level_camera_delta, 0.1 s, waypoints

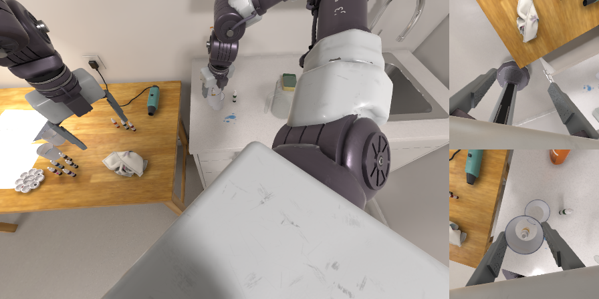R -45 492 556, -19 94 28, 84 0 54, 65. L -309 365 272, 0 100 0, 66 0 75, 104. Camera 626, 0 86 51, 100 0 0

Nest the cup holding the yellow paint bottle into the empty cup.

R509503546501500500492 L500500500
